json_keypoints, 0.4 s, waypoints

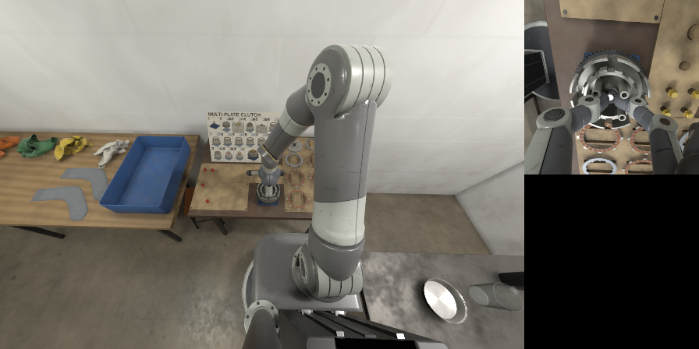R 441 137 92, 0 0 -100, 100 0 0, 5, tips 0 -16 176, 30 124 157, 0 13 177, -30 124 157. Camera 9 158 874, 55 1 -84, 3 -100 0
{"arm": {"points": [440.7, 137.1, 211.7, 428.1, 136.6, 91.7, 453.5, 136.7, 91.8], "thumb": [0.0, -15.6, 175.6], "index": [30.3, 124.3, 156.9], "middle": [0.0, 13.1, 177.3], "ring": [-30.3, 124.5, 156.8]}}

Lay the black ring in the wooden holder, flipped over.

{"arm": {"points": [441.1, 137.3, 199.3, 431.0, 136.7, 79.3, 451.0, 136.7, 79.3], "thumb": [0.0, -6.6, 172.3], "index": [30.3, 117.1, 163.2], "middle": [0.0, 0.1, 171.9], "ring": [-30.3, 117.2, 163.1]}}
